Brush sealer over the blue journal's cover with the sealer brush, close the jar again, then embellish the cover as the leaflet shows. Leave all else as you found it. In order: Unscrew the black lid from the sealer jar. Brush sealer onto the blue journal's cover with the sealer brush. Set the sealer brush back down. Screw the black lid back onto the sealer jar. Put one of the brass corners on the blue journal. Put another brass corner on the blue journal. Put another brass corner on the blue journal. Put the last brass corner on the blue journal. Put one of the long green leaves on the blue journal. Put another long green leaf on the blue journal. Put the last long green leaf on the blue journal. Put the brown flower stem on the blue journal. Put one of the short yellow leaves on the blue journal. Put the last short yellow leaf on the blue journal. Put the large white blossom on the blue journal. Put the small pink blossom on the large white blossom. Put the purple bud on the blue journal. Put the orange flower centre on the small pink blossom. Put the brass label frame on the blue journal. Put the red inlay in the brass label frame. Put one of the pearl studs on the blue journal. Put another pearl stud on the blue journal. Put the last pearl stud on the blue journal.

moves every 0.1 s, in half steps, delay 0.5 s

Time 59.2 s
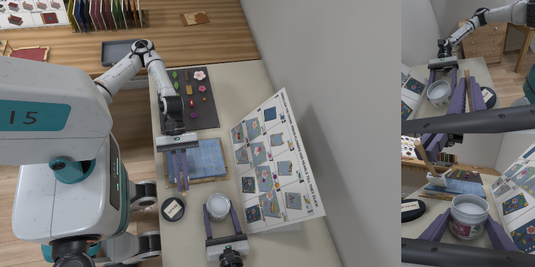C561 R519719303485531594599500516078e478678189 L488690315515547413401500483011e443669435

L498538499
L507528453
L513516425
L515504415e587508481
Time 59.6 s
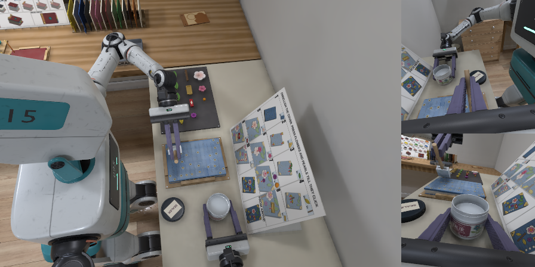C561 R519719303485531594599500516078e478678189 L481691336515547413401500483011e416671444

L515500411e591496476
L515500411e592496468
L515498411e591496461
L515494415e588486453
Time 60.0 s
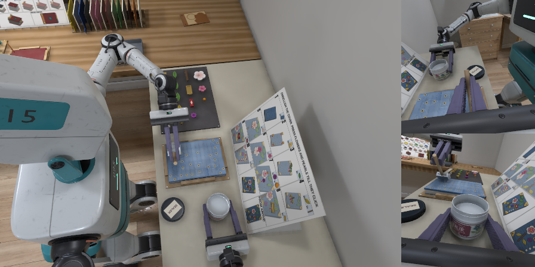C561 R519719303485531594599500516078e478678189 L483697326514548413401500484011e423673442

L513476440
L515456476500494500500
L529460534506484501500
L542480584512476503500
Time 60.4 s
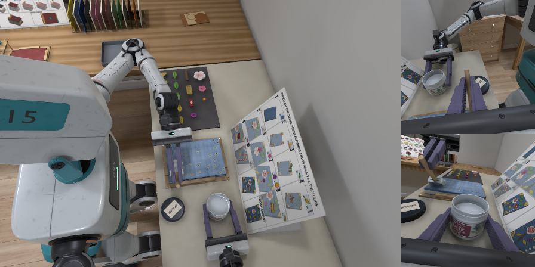C561 R519719303485531594599500516078e478677189 L486697309514548413401500484011e444672435

L550494611513472506500
L554498617515470506500
L553500619517468507500
L553500619517468507500
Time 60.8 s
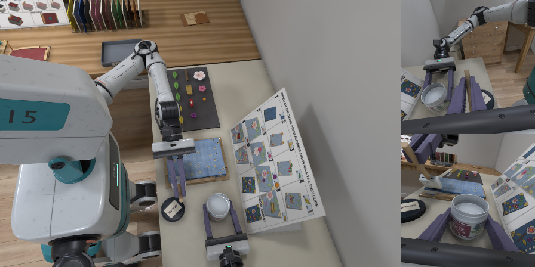C561 R519719303485531594599500516078e478678189 L490690304519550415402500478011e450666431

L552500621517468507500e455482513
L552500621516468509500
L552498621515468511500
L552500621515468511500
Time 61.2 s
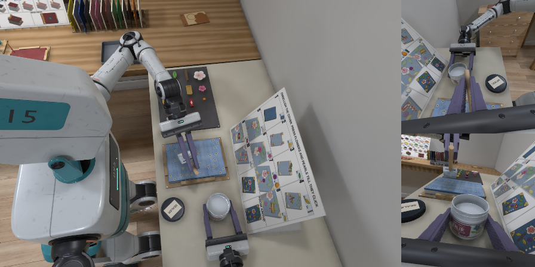C561 R519719303485531594599500516078e478678188 L501689329534559427410499457011e436664439

L552502621514468513500
L553504619514466513500
L562512614513462515500
L571520607513458516500e539480486
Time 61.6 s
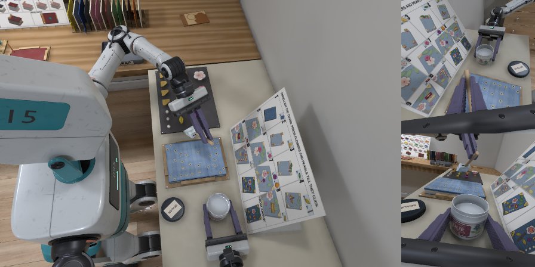C561 R519719303485531594599500516078e478678188 L513689355546569444423500437011e427661441

L580530596512456518500
L587538586511454520500
L592550570508452521500
L595556557509452519500
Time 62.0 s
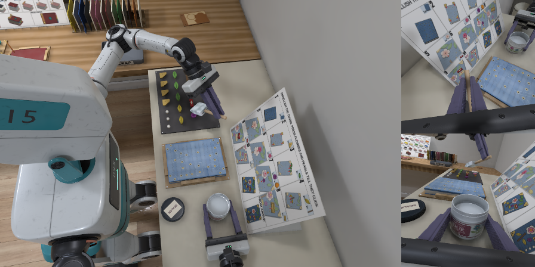C561 R519719303485531594599500516078e478678188 L527691384550580466445499417011e429660441

L592556544507454518500
L585554535504458517500
L575550528503464514500
L564544523502470512500
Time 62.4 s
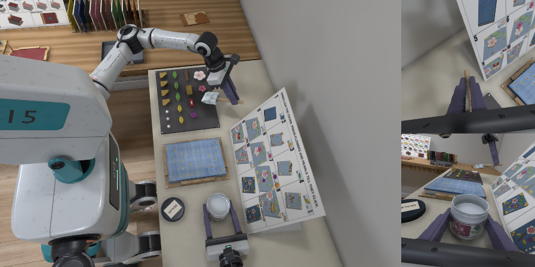C561 R519719303485531594599500516078e478678189 L543698400545588485472498404011e444657434

L552540516502476510500
L535542509502482505500
L520544504501490503500
L510542502
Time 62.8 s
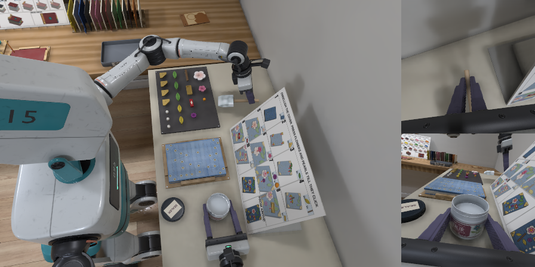C561 R519719303485531594599500516078e478678189 L563711410533594501506499400011e464657418

L505536498
L501520498
hold
L500504500
